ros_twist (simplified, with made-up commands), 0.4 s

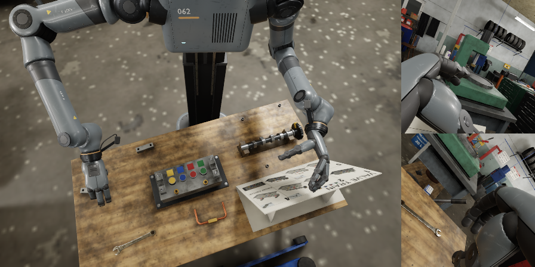R 553 -363 988, 38 -12 -92, 88 34 32, 38, tips 17 20 124, 26 74 124, 6 74 125, -13 40 67. L 524 257 1152, 58 -75 -31, -81 -49 -32, 96, tips 17 13 122, 29 -106 123, 6 -107 125, -18 -107 121. Base. Camera 720 -25 1819, -43 0 -90, 1 100 0

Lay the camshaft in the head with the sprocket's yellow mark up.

right_twist: {linear: {x: 0.000, y: 0.000, z: 0.000}, angular: {x: 0.00, y: 0.00, z: 0.00}}
right_gripper: {position: 0.038}
right_thumb: {thumb_x: 0.000, thumb_y: 0.000, thumb_z: 0.000}
right_index: {index_x: 0.000, index_y: 0.000, index_z: 0.000}
right_middle: {middle_x: 0.000, middle_y: 0.000, middle_z: 0.000}
right_ring: {ring_x: 0.000, ring_y: 0.000, ring_z: 0.000}
left_twist: {linear: {x: -0.214, y: 0.084, z: -0.293}, angular: {x: 1.09, y: -0.02, z: 0.59}}
left_gripper: {position: 0.096}
left_thumb: {thumb_x: 0.000, thumb_y: 0.000, thumb_z: 0.000}
left_index: {index_x: 0.000, index_y: 0.000, index_z: 0.000}
left_middle: {middle_x: 0.000, middle_y: 0.000, middle_z: 0.000}
left_ring: {ring_x: 0.000, ring_y: 0.000, ring_z: 0.000}
cmd_vel: {linear: {x: 0.000, y: 0.000}, angular: {z: 0.000}}
